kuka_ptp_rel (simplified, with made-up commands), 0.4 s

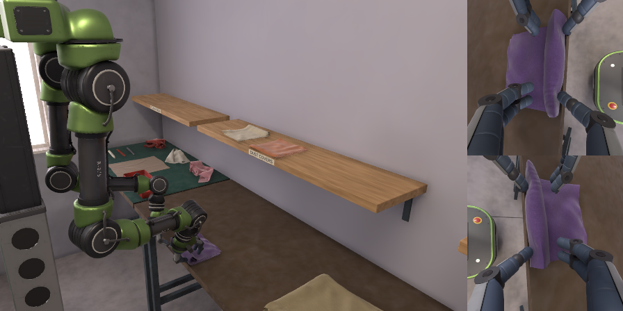R joints -15 -14 96 21 -93 1, 386 -61 811, 42 39 -82, 89 0 45, 37, tips 0 -27 145, 12 26 147, -12 26 147. L joints -15 -13 96 21 -93 2, 387 57 810, 42 -39 -82, -89 0 -45, 37, tips 0 28 145, 12 -26 147, -12 -27 146. Torso joints 738. Base. Camera -128 -1114 1607, 52 78 -33, 83 -56 0

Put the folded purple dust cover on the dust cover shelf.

R: PTP_REL {A1 -1.49, A2 -2.94, A3 1.79, A4 -0.88, A5 4.64, A6 0.41}
R: GRIP(24.1)
R: SET_thumb({thumb_x 0.0, thumb_y 7.8, thumb_z -1.2})
R: SET_index({index_x 0.0, index_y -7.0, index_z -1.2})
R: SET_middle({middle_x 0.0, middle_y -7.0, middle_z -1.2})
L: PTP_REL {A1 -1.38, A2 -2.78, A3 1.67, A4 -0.78, A5 4.41, A6 -0.03}
L: GRIP(24.7)
L: SET_thumb({thumb_x 0.0, thumb_y -7.5, thumb_z -1.2})
L: SET_index({index_x 0.0, index_y 5.5, index_z -1.2})
L: SET_middle({middle_x 0.0, middle_y 6.0, middle_z -0.2})
